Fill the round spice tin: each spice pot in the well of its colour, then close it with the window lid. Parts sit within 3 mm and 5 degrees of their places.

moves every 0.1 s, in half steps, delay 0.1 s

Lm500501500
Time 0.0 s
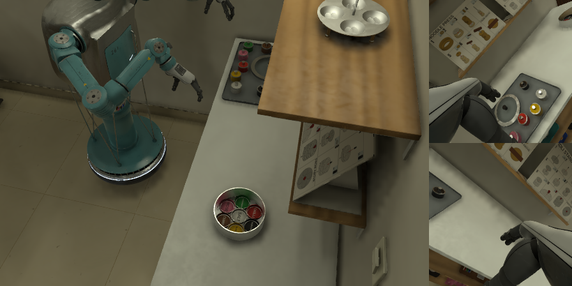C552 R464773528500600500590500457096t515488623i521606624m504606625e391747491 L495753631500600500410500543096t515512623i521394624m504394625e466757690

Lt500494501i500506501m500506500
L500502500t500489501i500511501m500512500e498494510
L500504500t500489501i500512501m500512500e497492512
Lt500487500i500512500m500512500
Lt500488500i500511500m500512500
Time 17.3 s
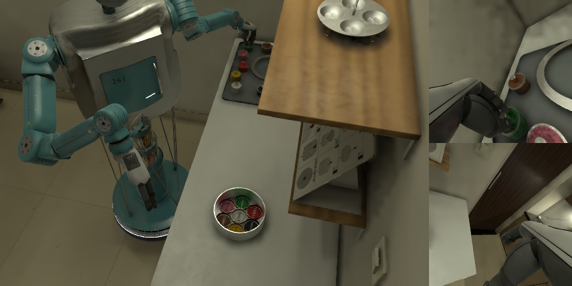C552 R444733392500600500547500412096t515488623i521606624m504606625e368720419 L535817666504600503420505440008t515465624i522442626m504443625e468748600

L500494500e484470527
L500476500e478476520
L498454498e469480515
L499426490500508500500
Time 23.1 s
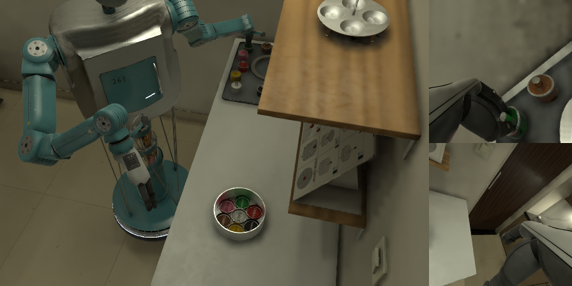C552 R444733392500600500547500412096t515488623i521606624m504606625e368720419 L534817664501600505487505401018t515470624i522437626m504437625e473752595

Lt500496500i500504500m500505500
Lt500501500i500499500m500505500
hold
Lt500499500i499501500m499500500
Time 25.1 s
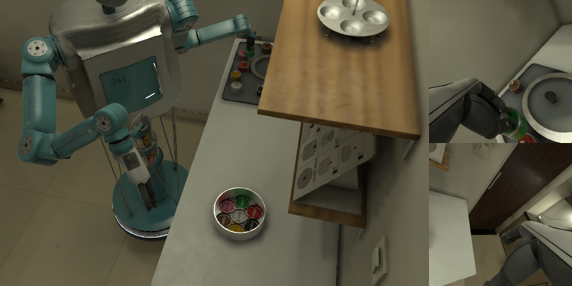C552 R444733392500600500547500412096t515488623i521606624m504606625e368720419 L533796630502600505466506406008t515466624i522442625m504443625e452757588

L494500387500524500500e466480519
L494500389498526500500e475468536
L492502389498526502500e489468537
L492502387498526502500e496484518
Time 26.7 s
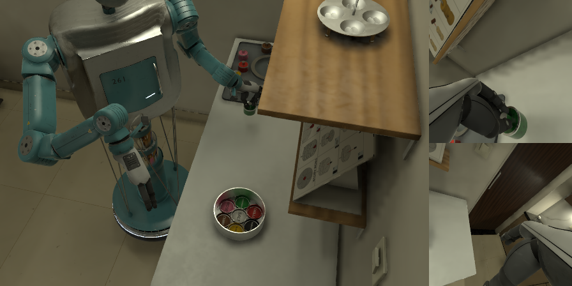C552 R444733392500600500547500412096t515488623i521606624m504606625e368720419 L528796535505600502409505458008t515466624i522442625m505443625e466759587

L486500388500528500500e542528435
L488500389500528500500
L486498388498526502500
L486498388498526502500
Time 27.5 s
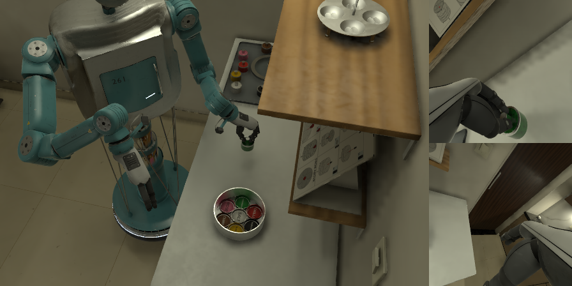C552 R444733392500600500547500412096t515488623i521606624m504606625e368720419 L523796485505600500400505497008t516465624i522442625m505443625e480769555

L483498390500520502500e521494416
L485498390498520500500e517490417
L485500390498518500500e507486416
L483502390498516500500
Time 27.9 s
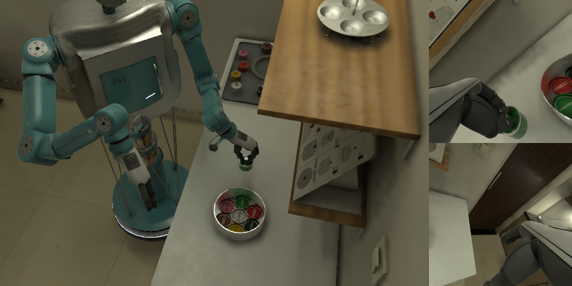C552 R444733392500600500547500412096t515488623i521606624m504606625e368721419 L520796461505600500401505512008t516465624i522442625m505443625e484768537

L481504392498516500500e509476418
L485510400498514500500e519470425
L490518427e519472443
L494524455e515480465
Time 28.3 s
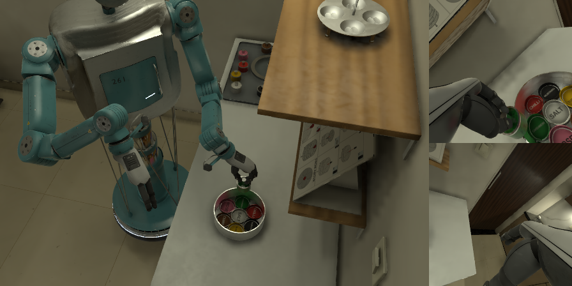C552 R444733392500600500547500412096t515488623i521606624m504606625e368721419 L517798439506600499403505522008t516465624i522442625m505443625e486763520

L496518480e509490485
hold
hold
hold
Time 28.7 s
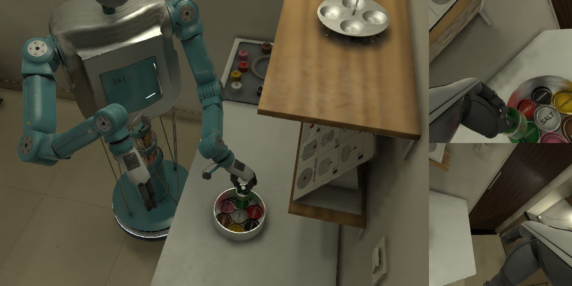C552 R444733392500600500547500412096t515488623i521606624m504606625e368720419 L517801435505600499403506522008t516465624i522442625m505443625e488760515

L500518504
L501540506
L500558504
L500566502
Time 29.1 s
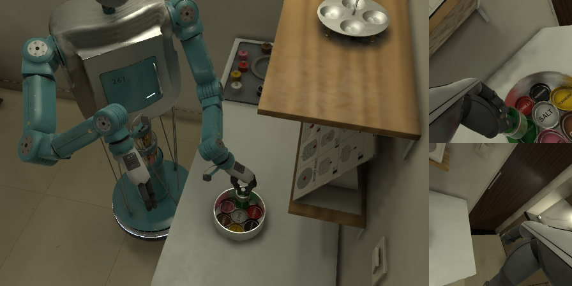C552 R444733392500600500547500412096t515488623i521606624m504606625e368720419 L517806436505600499403505522008t516465624i522442625m505443625e488761516

L500556500
L500540500
L500520500
hold
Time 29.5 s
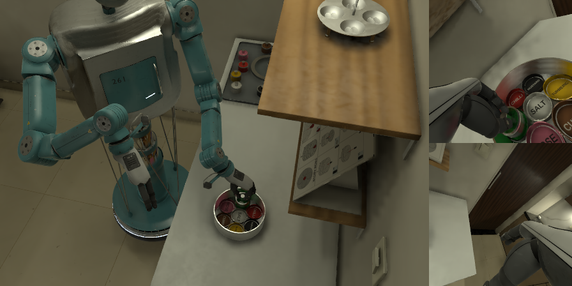C552 R444733392500600500547500412096t515488623i521606624m504606625e368720419 L517817436505600499403505522008t516465624i522442625m505443625e486761516

hold
Lt500491497i499507497m500502499
Lt500497499i500502499m500501500
Lt500501500i500499500m500499500
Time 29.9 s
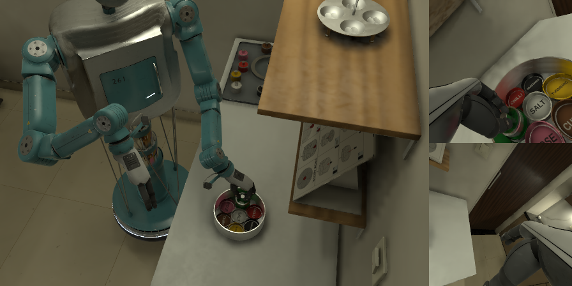C552 R444733392500600500547500412096t515488623i521606624m504606625e368720419 L517817436505600499403505522008t516466624i522442625m505443625e486761516

Li500499500m500499500
Lt501502500i500498500m500498500
Lt500502500i500498500m500497500
Lt500504500i500497500m500496500
Lt500502500
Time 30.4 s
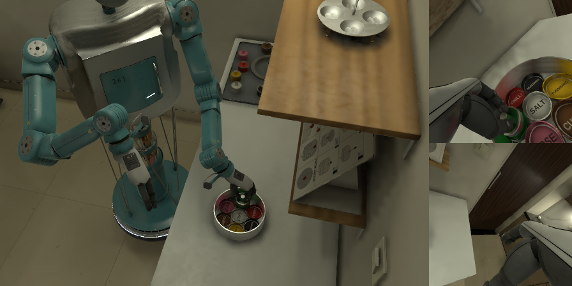C552 R444733392500600500547500412096t515488623i521606624m504606625e368720419 L517817436505600499403505522013t516468624i522439625m504440625e486761516

Li500498500
Lm500498500
L500496500t499500500i499499500
L500480500
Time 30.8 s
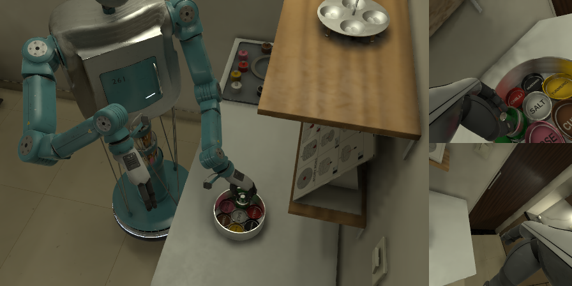C552 R444733392500600500547500412096t515488623i521606624m504606625e368720419 L517817436505600499403505522018t516470624i522437625m504437625e486761516

L502460504e513498507
L502440526500496500500e532498523
L503434552502490500500e537504541
L505454583502486502500e517518562
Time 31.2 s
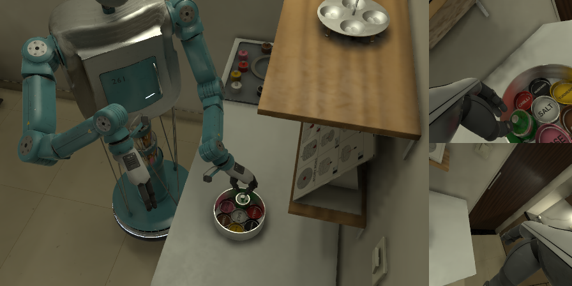C552 R444733392500600500547500412096t515488623i521606624m504606625e368720419 L517809438505600498402506521019t515470624i521436625m504436625e489761518

L507478603500482502500
L508492613500478500500
L510498617502476500500
L510502617502474500500
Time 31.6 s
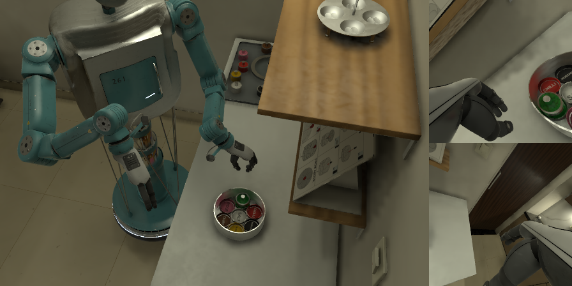C552 R444733392500600500547500412096t515488623i521606624m504606625e368720419 L518802461505600499400505507019t515470624i521436625m504436625e491765534

L508502615502472500500
L508502615502470500500e493500584
L510502615502470498500e493496584
L508500615502468498500e489492583
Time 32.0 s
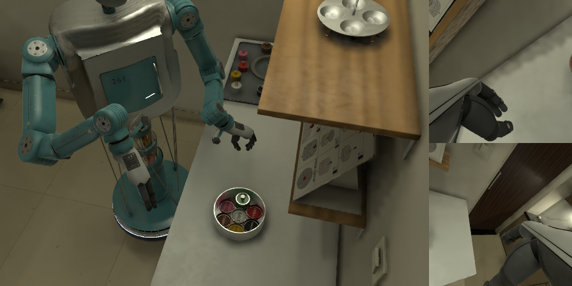C552 R444733392500600500547500412096t515488623i521606624m504606625e368720419 L519803485505600500401505487019t515470624i521436625m504436625e489767552

L508500615502468500500
L508500613502468500500
L508502613502466500500
L508500613500464500500
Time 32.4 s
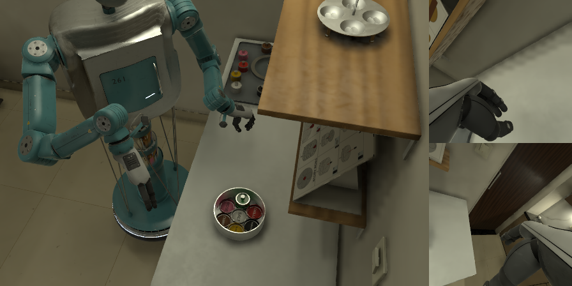C552 R444733392500600500547500412096t515488623i521606624m504606625e368720419 L520803509505600502407505464019t515470624i521436625m504436625e485764570

L508500613500464500500e471472576
L508500613502466500500e472468572
L508502613502466500500e464466567
L508502613502464498500e459466561
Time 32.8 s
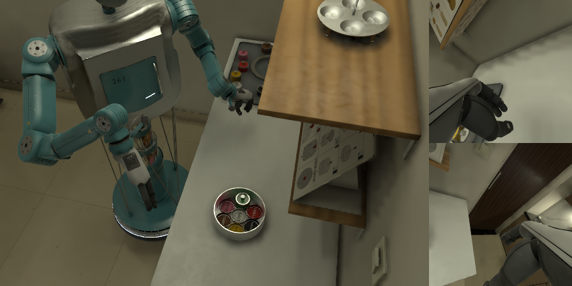C552 R444733392500600500547500412096t515488623i521606624m504606625e368721419 L521802534503600502419504442019t515470624i521436625m504436625e478758586

L508500613502464498500e455464554
L508500613502464500500e453464550
L508500613500464500500e454464544
L508500613500466500500e457464538
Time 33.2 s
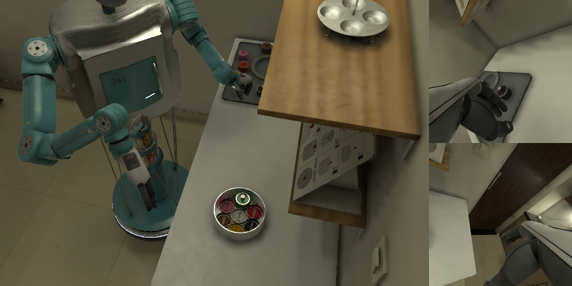C552 R444733392500600500547500412096t515488623i521606624m504606625e368720419 L523803558503600503437504423019t515470624i521436625m504436625e469751598

L508500615502466500500e459466533
L508500615502466500500e462468525
L508500613502468498500e466470521
L508500613502470498500e472472518
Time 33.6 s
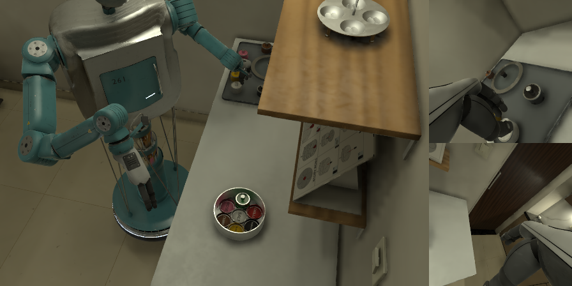C552 R444733392500600500547500412096t515488623i521606624m504606625e368720419 L524803579502600504455504411019t515470624i521436625m504436625e459743605

L508500613500470500500e479476516
L508500613500470500500e485480513
L508500613502472500500e491482511
L508498613502474500500e497482512
